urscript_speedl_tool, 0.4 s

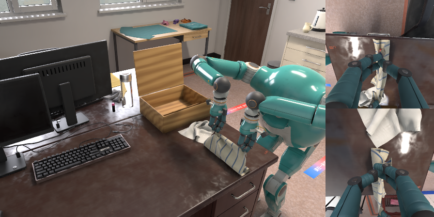R 262 692 981, 0 100 1, 83 0 56, 0, tips 0 0 143, 12 -5 142, -12 2 145. L 359 689 834, 0 100 0, -83 0 -55, 0, tips 0 4 146, 12 -4 146, -12 -5 147. Base. Camera 810, 0 51 86, 100 -1 0

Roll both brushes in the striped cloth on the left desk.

speedl(in_tool([0.001, -0.069, -0.063, 0.00, 0.00, 0.00]), a=5) # right
rq_move(255) # right
set_thumb([0.000, 0.000, 0.000]) # right
set_index([0.000, 0.000, 0.000]) # right
set_middle([0.000, 0.000, 0.000]) # right
speedl(in_tool([0.001, 0.071, -0.063, 0.00, 0.00, 0.00]), a=5) # left
rq_move(255) # left
set_thumb([0.000, 0.000, 0.000]) # left
set_index([0.000, 0.000, 0.000]) # left
set_middle([0.000, 0.000, 0.000]) # left
set_base([0.000, 0.000, 0.000])
